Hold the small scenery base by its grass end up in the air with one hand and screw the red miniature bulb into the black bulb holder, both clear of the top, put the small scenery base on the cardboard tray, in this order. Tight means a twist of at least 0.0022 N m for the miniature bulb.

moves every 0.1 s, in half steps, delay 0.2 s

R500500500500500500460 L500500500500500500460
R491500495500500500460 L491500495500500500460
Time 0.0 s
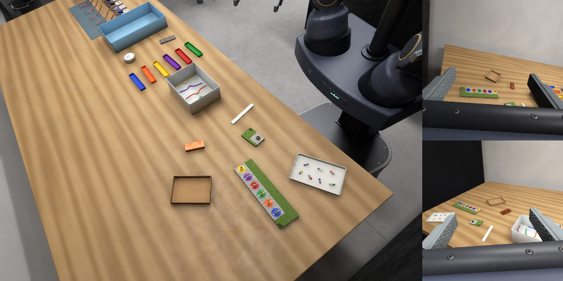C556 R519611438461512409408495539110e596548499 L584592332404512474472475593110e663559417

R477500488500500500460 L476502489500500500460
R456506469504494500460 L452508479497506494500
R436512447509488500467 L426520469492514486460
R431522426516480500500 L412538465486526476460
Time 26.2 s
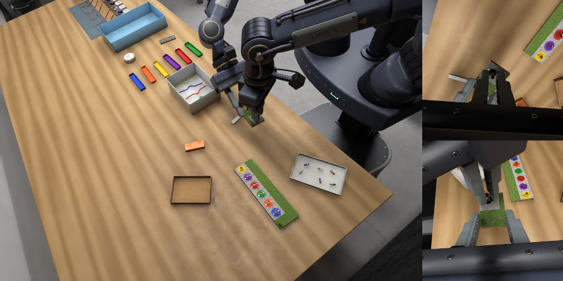C556 R509645368537562431412501453039e524567465 L514642363500600501457500410011e589558355

L502498501501388498500
L502498501501384498500
L502498501500384500500
L502498501500388500500
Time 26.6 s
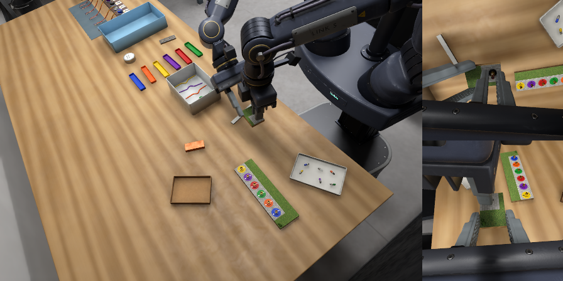C556 R509645368537562431412501453039e524567465 L514642363500600501539501408011e588557361

L502498501500384500500e497496519
L502500501500396500500
L502500501500434500500
L502498501500474500500
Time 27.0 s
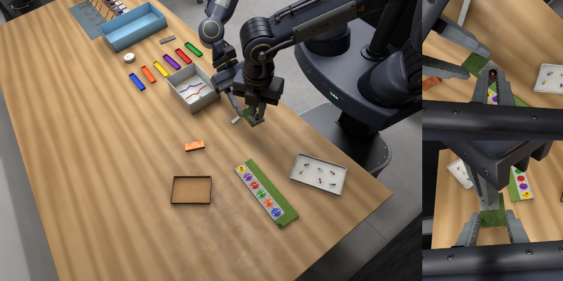C556 R509645368537562431412501453039e524567465 L514642363500600501594500467011e588555366

hold
L503498499500502500495
L502498501500502500500
hold
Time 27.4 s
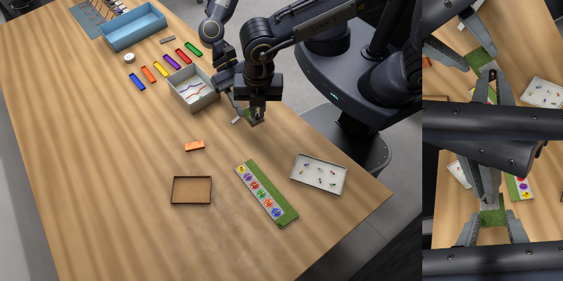C556 R509645368537562431412501453039e524567465 L514642363500600501599500486011e587555367

hold
L502500501500508500500
L502500501500546500500
L502500501500588500500
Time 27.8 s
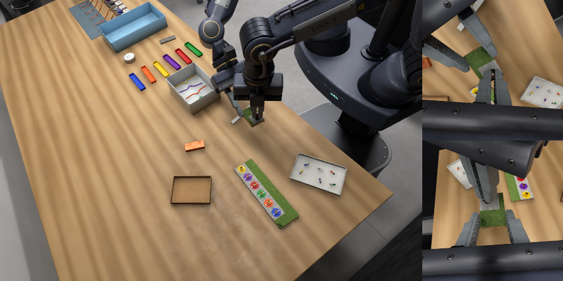C556 R509645368537562431412501453039e524567465 L514642363500600501599500485004e587555367

L502500501499610502500
L502500501499612502500
L502498501500616500500
L502498501500614500500
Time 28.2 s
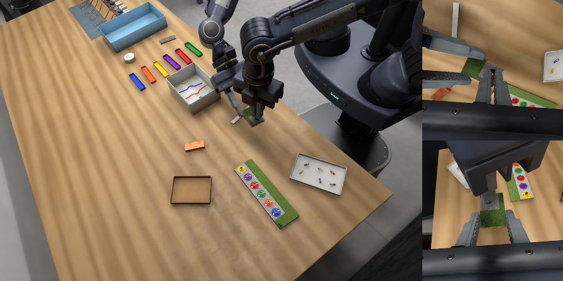C556 R509645368537562431412501453039e524567465 L514642363500600500571500430004e588556364

L502500501500614500500
L502500501500614500500
L502500501500614500500
L502500501502616501500
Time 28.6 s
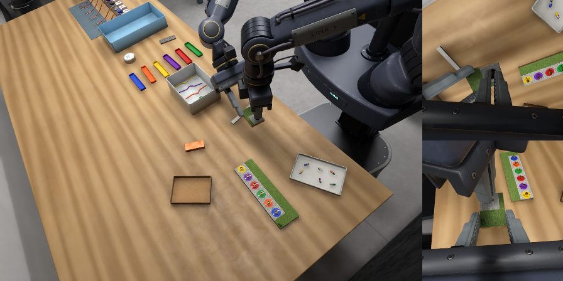C556 R509645368537562431412501453039e524567465 L514642363500600500486500401004e588558357

L502500501502616501500
L502500501499614502500
L502500501499614502500
L502500501500614500500
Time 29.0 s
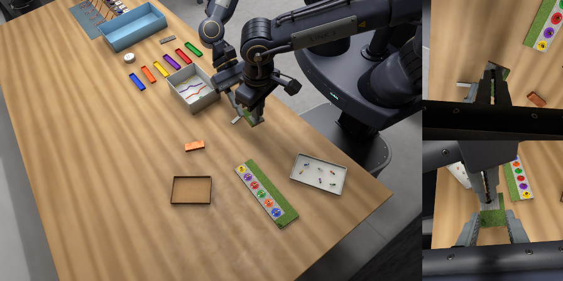C556 R509645368537562431412501453039e524567465 L514642363500600501423501436004e588560353

L502500501500612500500
L502500501499614502500
L502500501501612503500
L502500501500614500500
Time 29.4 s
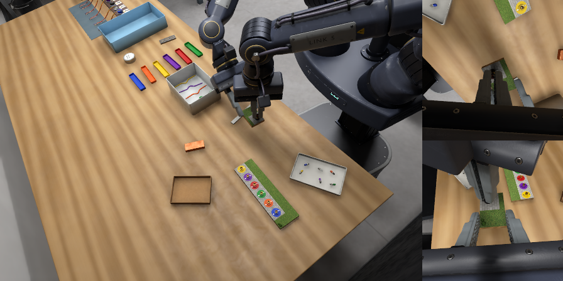C556 R509645368537562431412501453039e524567465 L514642363500600500401500514004e588562349

L502500501500614500500
L502500501500612500500
L502500501502614501500
L502500501502606501500
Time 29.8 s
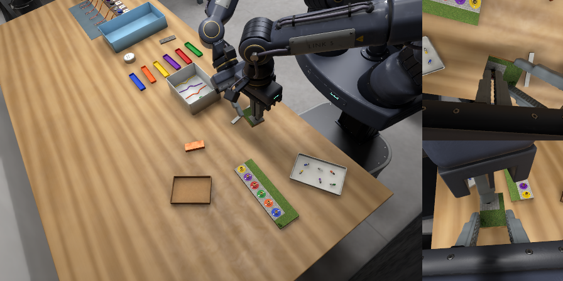C556 R509645368537562431412501453039e524567465 L514642363500600500453500588004e588566343

L502500501499570502500
L502500501499526502500
L502500501500504500500
hold
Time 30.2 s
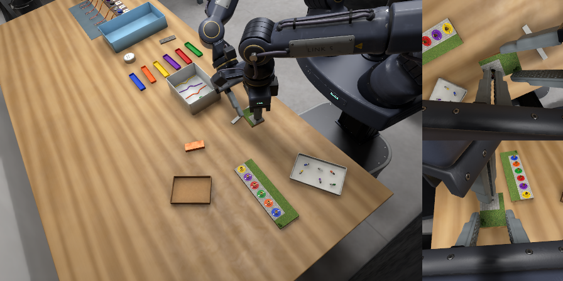C556 R509645368537562431412501453039e524567465 L514642363500600500502500600004e588568340

L502500501500498500507
hold
hold
hold
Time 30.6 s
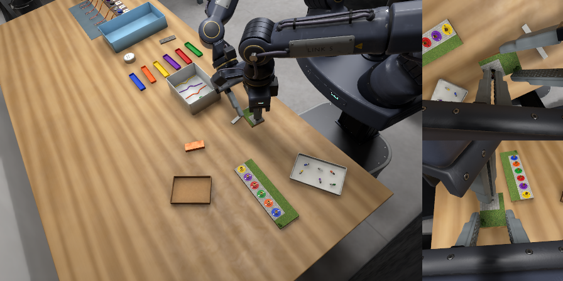C556 R509645368537562431412501453039e524567465 L514642363500600501502499600004e588568340

L502498501500492500500
L501498503500454500500
L501498503500412500500
L502498501500392500500
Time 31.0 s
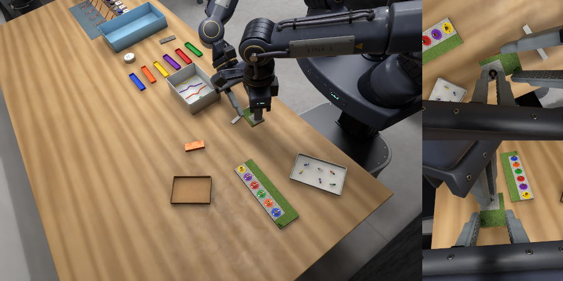C556 R509645368537562431412501453039e524567465 L514642362500600501496499600011e588568340

L502498501500388500500
L502498501500386500500
L502498501500386500500
L502498501500386500500
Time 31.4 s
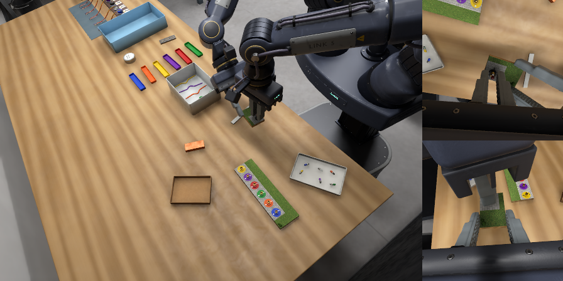C556 R509645368537562431412501453039e524567465 L514642363500600501427499568011e588565344

L502498501500388500500
L502498501501388498500
L502498501501388498500
L502498501500386500500e496494516
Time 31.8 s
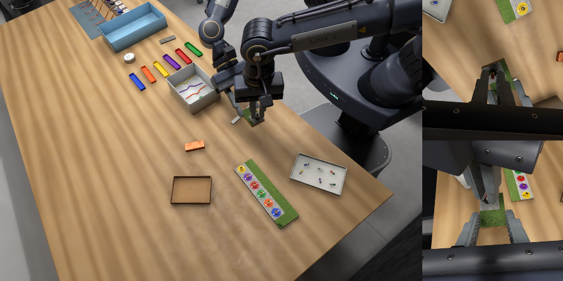C556 R509645368537562431412501453039e524567465 L514642363500600501402500481011e589561350

L502498501500386500500
L502500501500384500500
L502498501500384500500
L502498501501386498500
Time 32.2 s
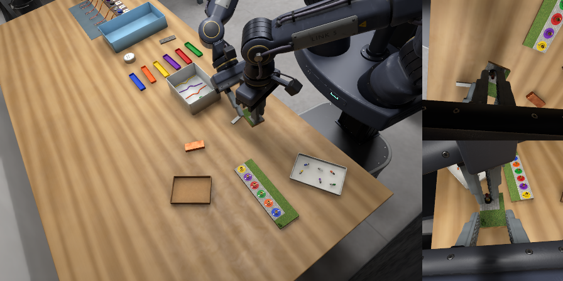C556 R509645368537562431412501453039e524567465 L514642363500600501439500420011e589559353

L502498501501388498500
L502500501500388500500
L502498501500386500500
L502498501500384500500
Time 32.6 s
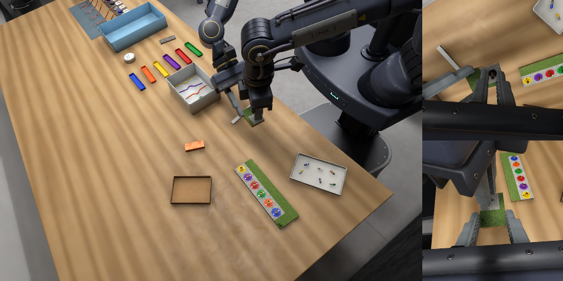C556 R509645368537562431412501453039e524567465 L514642363500600501518501402011e588557358

L502498501501386498500
L502500501501386498500
L502498501500394500500
L502498501500432500500
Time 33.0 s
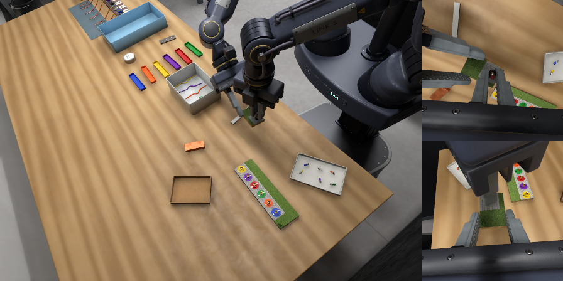C556 R509645368537562431412501453039e524567465 L514642363500600501585500448011e588556364

L502498501500474500500
hold
L502500501500500500495
hold
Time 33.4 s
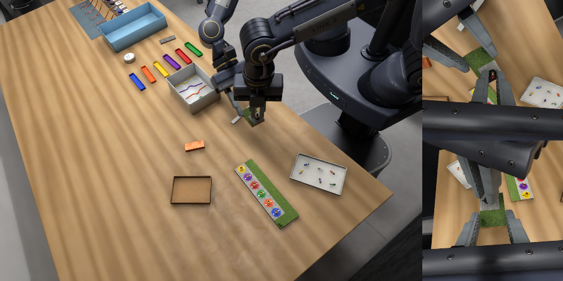C556 R509645368537562431412501453039e524567465 L514642363500600501599500486011e587555367

hold
hold
L502498501500508500500
L502498501499548502500
L502498501499588502500
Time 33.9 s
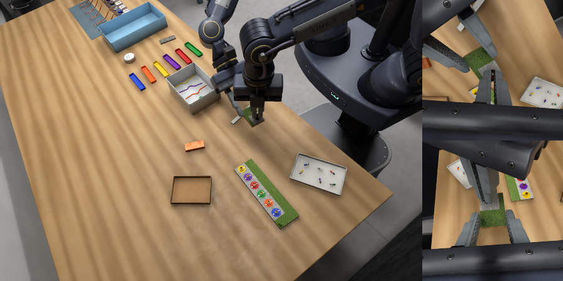C556 R509645368537562431412501453039e524567465 L514642363500600501599500486004e587555367

L503498499500610500500
L503498499500612500500
L502500501499616502500
L502500501499614502500
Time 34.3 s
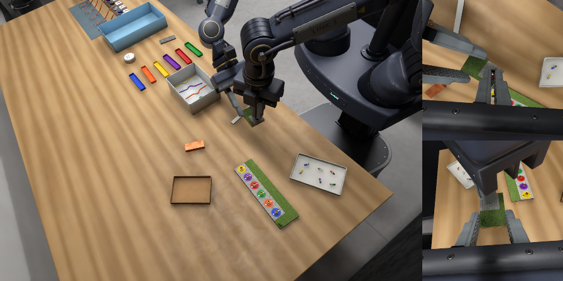C556 R509645368537562431412501453039e524567465 L514642363500600501578501438004e588556364

L502498501500612500500
L502498501500614500500
L502500501500616500500
L502500501500614500500
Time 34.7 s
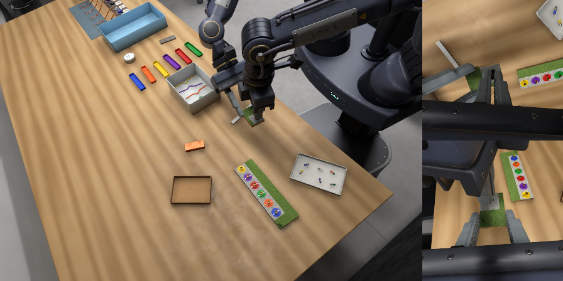C556 R509645368537562431412501453039e524567465 L514642363500600501507501400004e588557358

L502500501499612502500
L502498501499614502500
L502498501500614500500
L502500501500616500500
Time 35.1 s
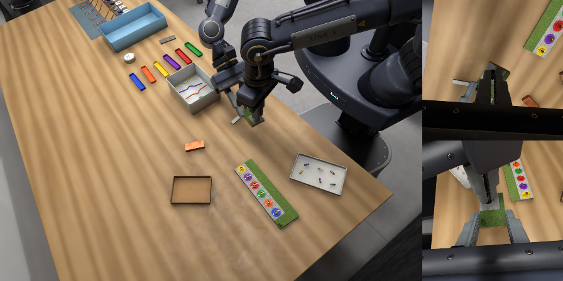C556 R509645368537562431412501453039e524567465 L514642363500600501430500429004e588559353

L502500501500612500500
L502500501500612500500
L502500501502614501500
L502498501501616503500
